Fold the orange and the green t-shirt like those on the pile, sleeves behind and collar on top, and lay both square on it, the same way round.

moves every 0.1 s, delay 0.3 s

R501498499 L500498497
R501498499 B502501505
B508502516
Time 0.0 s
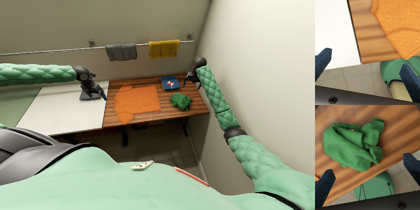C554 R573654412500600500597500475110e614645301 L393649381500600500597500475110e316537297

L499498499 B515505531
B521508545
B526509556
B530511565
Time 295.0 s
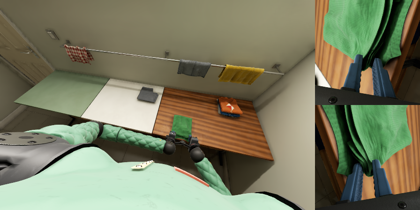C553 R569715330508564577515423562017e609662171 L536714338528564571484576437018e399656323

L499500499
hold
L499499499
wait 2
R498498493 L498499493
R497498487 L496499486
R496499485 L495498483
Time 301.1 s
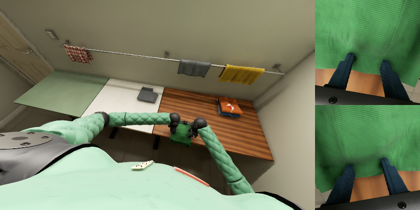C554 R570718336490599505524498597044e618670215 L538718344510599500476502403044e407650335

R497486493512500497503 L498485494511500497500
R497489490514500496500 L497489490514500497500
R497490488515500496500 L496490488515500497505
R497491485516500496500 L496491485516500496500
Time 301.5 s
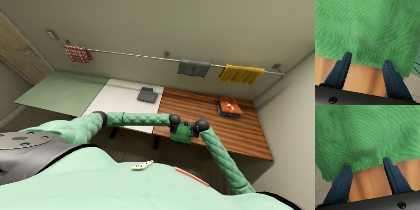C554 R570709335493598518524484596053e619668210 L537709343514598512476515404050e405649335

R495492483518500496505 L495492483518500496500e492505490
R495493482518500496500 L495492482519500495500e493506489
R495494481519500496500 L495494481519500495505e494507486
R495495482519500496500 L495496481518500496500
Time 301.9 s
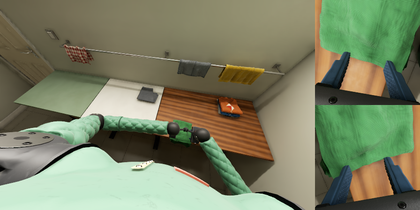C554 R569705330499592539522462590058e621665196 L536706338519592534477538410055e401650332

R495497482518500495504 L495497482517500496500
R496500482517501495500 L494500482517500496500
R495502481517501496503 L494502482517500496504
R494505479517500496500 L494505479517500496500
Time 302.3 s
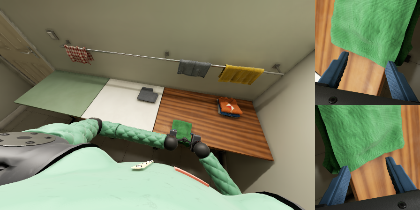C553 R567703323505577563519437576062e620660177 L534703331525578558481562424060e398653326

R495506479517500496500 L494507479517500496500e501510485
R495508479517500496500e443493453 L494509479517500496500e502509486
R495510481516500496503 L495510481516500496504e503509486
R496510486515500496500 L495510486514500496500e503507488
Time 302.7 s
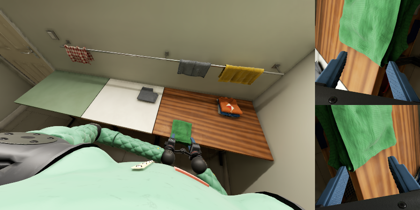C553 R565705315509559580515420558065e609655158 L532705323529560575485580442064e397658319

R497508491513501496500e414497476 L496509491512500497500
R497507493508500498500e425498486 L498506494509500498500
R498503496503500499500e450499495
R501500499e469500499
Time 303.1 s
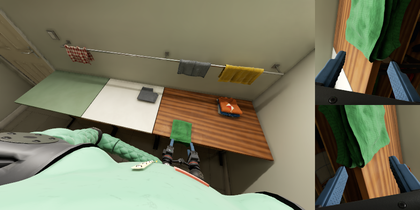C553 R564709309512539591510408538068e581652141 L530709317532539586490592462068e398661314

Re477499500
Re481499501
Re484500501
R500502499504500499500 L500503498503500499500
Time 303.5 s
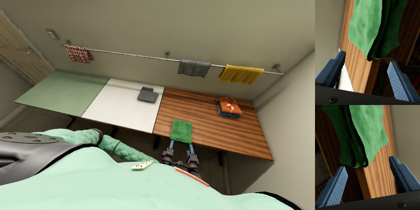C553 R564711307513534593508406533068e558651137 L530711315533534588492594467068e399662312

R500508499509500498500 L499509498508500498500
R498510498509500498500e440499514 L499510498509500498500
R498506498e473500508
Re500501501 L500500500502500499500
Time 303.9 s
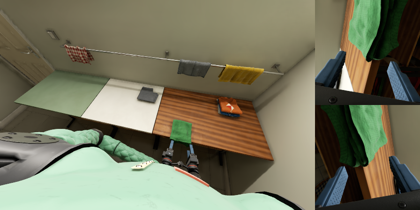C553 R564712307513530594507405529068e547651138 L530712315533531589493595470068e399663312

Re509501498
Re510501498
Re509501499
R500500499501500500503e505501500 L500501499501500500500
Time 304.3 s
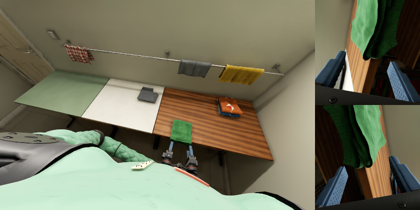C553 R564714307513524596506403524068e533651141 L530714315534524591495597477068e402664310

R500507499506500499500e492503506 L500507499505500499500
R500514498510500497500e481506513 L500513498509500498500
R499513499509500497500 L500513498509500498500
R500509499506500498500 L500510498507500499500
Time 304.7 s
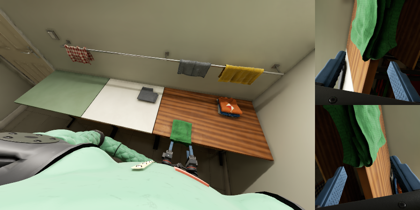C553 R564715307513523597506403522071e536651141 L530715315534522591495597478068e401664310

R500504498503500500500
hold
hold
L500499499
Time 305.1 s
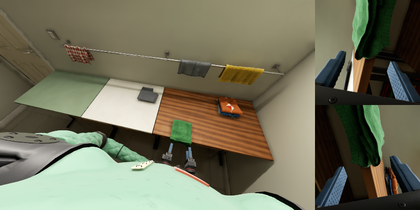C553 R564720307514511598502401511071e530653146 L530720315534511593497599490068e405666308

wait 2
R501500499
L501500499
hold
L501499499
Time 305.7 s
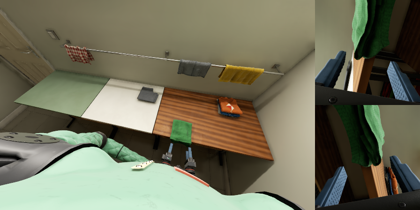C553 R563720306514511598503401511071e529653146 L530720315534511593497599490068e405666308

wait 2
R501501502501500500506 L501501502500500500509
R502503505501500500513 L502503505500500500516
R503505508 L502504508
R503504510 L503504511
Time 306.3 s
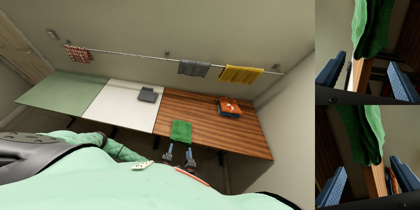C553 R564720306514511598503401511071e529653146 L530720315534511593497599489068e405666308

R504502513 L504502513e504497508
R504500516 L504500515e504496510
R505499519 L505499518e503496510
R505499518 L505499518e502497509
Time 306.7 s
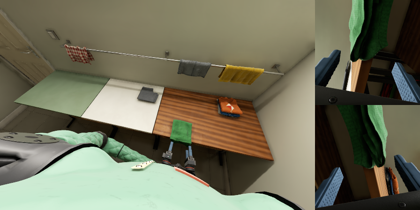C553 R565722310514510599503401510084e530656149 L531722318534511593497599489084e406666309

R504499516 L504499516
R503499510500500500492 L503499512500500500492
R501498505 L502498506
R501497502500500500474 L501497501501500500474
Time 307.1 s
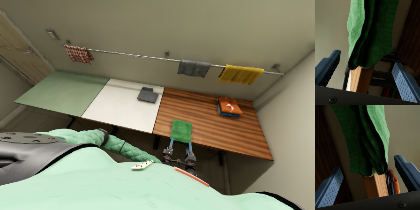C553 R567723318514510599503401510084e533660155 L533723326534511593497599489084e407665313

R500497500 L500497500
R500497500500500500484 L500497500500500500480
R500497500 L501497500
R501496500500500500490 L501497499500500500490
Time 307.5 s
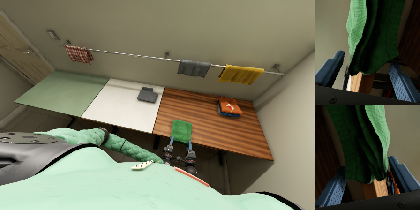C553 R567722321514510599502401510058e534662157 L534722329534511593497599490062e407664314

L500497499
R500498499500500500490 L500497499500500500490
R500498499
R500497499500500500497 L500498499500500500497
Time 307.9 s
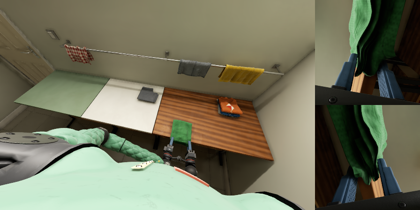C553 R567721321514510598502401510032e534662156 L534721329534511593497599490032e407664314

R500498499500500500490 L500498499500500500490
R500499499500500500491 L500498499500500500491
R500499499
hold
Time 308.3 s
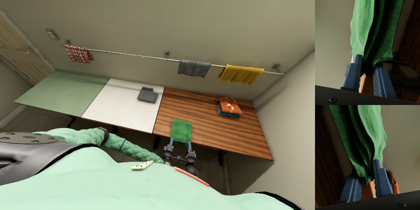C553 R567721321514510598502401510019e534661156 L534721329534511593497599490019e407664314

R500499499500500500495 L501499499500500500495
R500499499500500500495 L501499499500500500495
L500499499
hold
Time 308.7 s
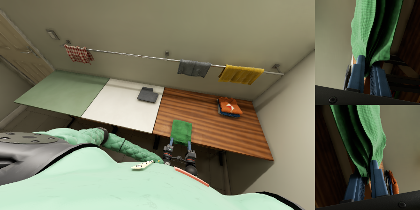C553 R567720321514510598502401510011e534661156 L534721329534511593497599490010e407664314

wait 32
R501496499 L500496499
R501492500498500501500 L501492500498500501500
R500487500496500501500 L501487500496500501500
R501482500495500501500 L500483501496500501500e494494507
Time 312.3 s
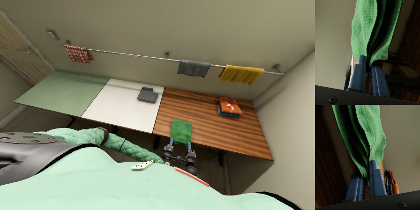C553 R567720321514510598502401510008e534661156 L534721329534511593497599489007e407664314

R501481501495500501500 L500480501495500501500e494493509
R501480502494500502500 L501479502494500501500
R501480502494500502500 L502480503494500502500
R502480504493500502500 L502480505494500502500
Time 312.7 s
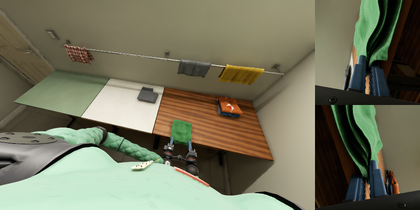C553 R567716321514516598503401515008e538660153 L534716330534515593496599485007e405662316

R502480507492500502500 L502480506493500502500
R503479509492500502500 L502480508491500502500e495491511
R503479510491500502500 L503479510491500502500e496490513
R503479511491500502500 L503478512491500502500e497491513
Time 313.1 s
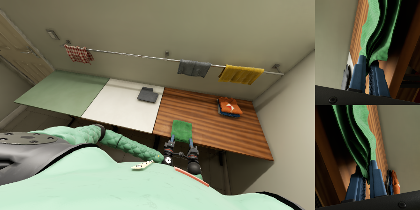C553 R568707323513525596506403525008e547660150 L534707331534525591494597476007e402660319

R504478512491500502500 L503478513490500502500e498491513
R503478513490500503500 L503478513490500502500e499491514
R503478514489500503500 L504478515490500502500e500490514
R503478516489499503500 L504478516489500503500e502490515
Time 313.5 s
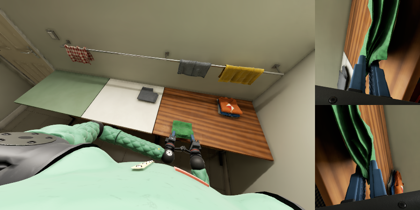C553 R569699328513538592509408537008e561662153 L535699336533538586490592463007e399656324

R505477518489499503500 L504477518489500503500e503488517
R505478520489500502500 L505478519489500503500e504488519
R505477522488500502500 L505478521488500503500e505487520
R505479521488500503500 L505479522488500502500e506487519
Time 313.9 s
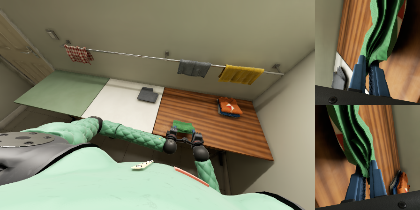C553 R570690334510553584513415551008e575667162 L537690343531553579487585449007e399652329

R505479521489500503500 L505479522489500502500e506486519
R505480521489500503500 L505480520489500503500
R505479522488500503500e506512559 L505478521489500503500
R505478523488500503500e504511563 L505478523488500503500
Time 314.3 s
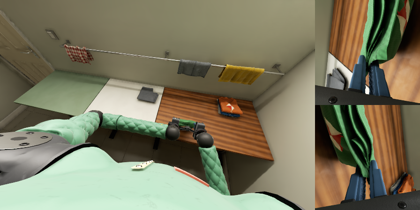C553 R573681343508567574516426565008e584674181 L539681352528567569484574435007e401646337

R505478524488500503500e505508566 L506478525488500503500
R506479525488500503500e506505567 L506479525488500503500
R506480523488500502500e504501563 L505480523489499502500
R505481521490500502500 L504481521490499502500
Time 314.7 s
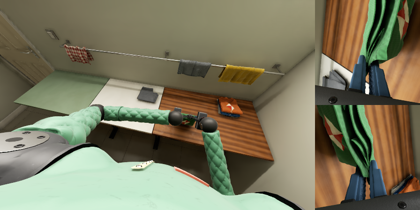C554 R575672353505579562519439577008e587679204 L542672361525579556480561423007e404640345

R503486514493500502500 L503486514493500502500
R502489509495500501500 L502489508495500501500
R501494503497500501500 L501495503
hold
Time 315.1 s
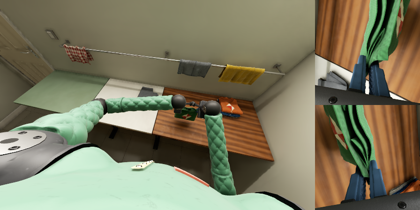C554 R577665362501588548521453586008e589680228 L544664371521588542479547414007e408635351

hold
R500499499
hold
hold
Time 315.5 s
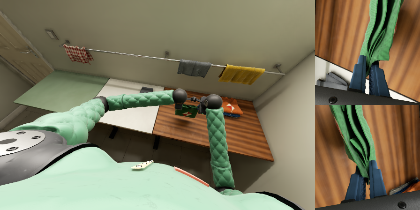C554 R578662365500590543522458588008e590679235 L545662373520590538479542412007e410633353

hold
hold
hold
hold
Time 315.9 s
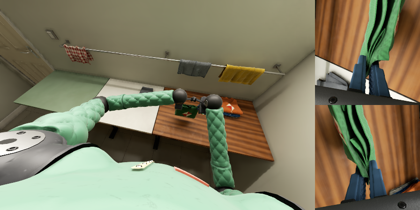C554 R578662365500590543522458588008e590679235 L545662374521590538479543412007e410633353

hold
hold
hold
hold
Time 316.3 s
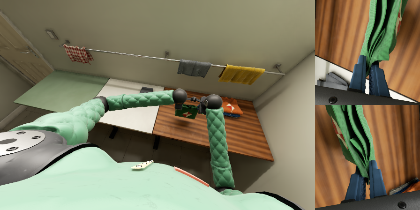C554 R578662365500590543522458588008e590679235 L545662374521590539479543412007e410633353

B500500499
B504498490
B509494473
L502499500 B514489457
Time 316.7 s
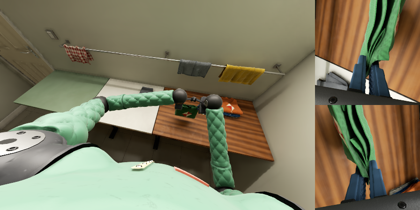C554 R578662365500590543522458588008e590679235 L545662374521590539479543412007e410633353

B519486445
B522484436
B522483433
B521484438
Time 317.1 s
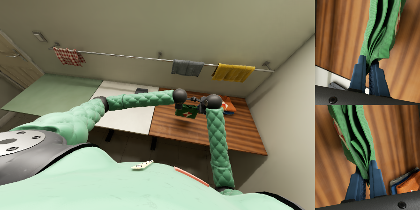C554 R580662366500590543522458588008e592679236 L546662374521590539479543412007e412633354

L497497496500501500500 B518487447
B513490460
L497497497500500500500 B508494477
hold
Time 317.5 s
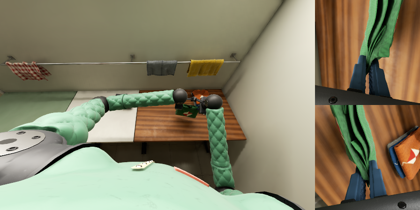C554 R578662365499590543522458588008e589679234 L544662373520590538479542412007e409633352

hold
L498499501
hold
hold
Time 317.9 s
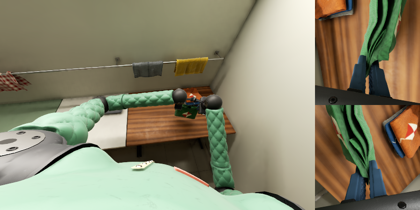C554 R577662365499590543522458588008e589679234 L544662373520590538478542412007e408633352

hold
hold
hold
hold
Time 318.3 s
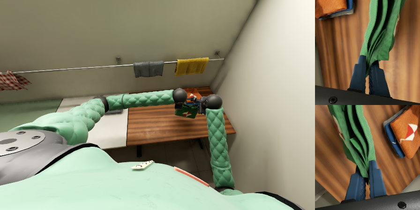C554 R579662365500590543522458588008e591679235 L545662374520590538478542412007e410633353

hold
hold
hold
hold
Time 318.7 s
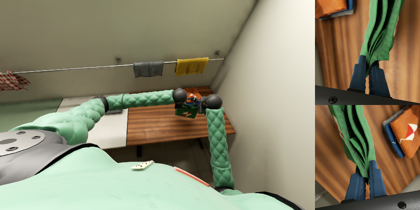C554 R578662365500590543522458588008e590679235 L545662374520590538478542412007e410633353

R505498502500499500500 L504498501500499500500
R510497506500498500500 L510497504500498500500
R517496512499497500500 L517496508499497500500
R524496517499496500500 L523496511499495500500
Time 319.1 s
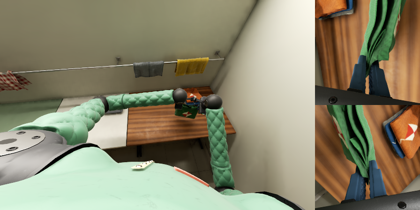C554 R578662365500590543522458588008e590679235 L545662374520590538478542412007e410633353

R529496521499494500500e519491523 L527495513499494500500
R532495523499493500500e520490525 L530495515499494501500
R532494525499493501500 L531494516499493500500
R530495524499494500500 L529495516500493500500
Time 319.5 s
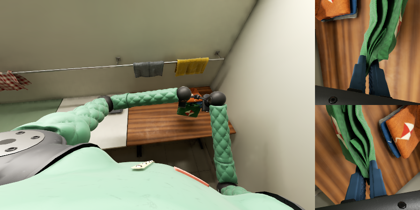C554 R585661371498591542518459589008e596677240 L552661377519591538483541411007e418634355

R526495524499494500500 L525495516500494500500
R521496522499495500500 L521496515499495500500
R517496521500495500500e510490524 L516497515499495500500
R513497519500495500500e507491523 L513498514499495500500
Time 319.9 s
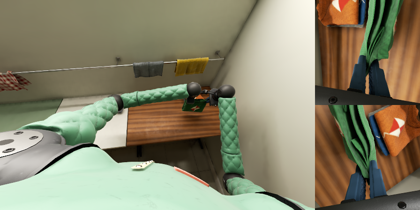C554 R599660381493591540509460591008e605672249 L564660384514591538492540409007e433634357

R511498519499496499500e508490524 L511498514499496499500
R510498520499496499500e508488524 L511498514499496499500
R510498520499496500500e507488524 L509499515500496500500
R510498520499496500500e506488523 L509498515500496500500
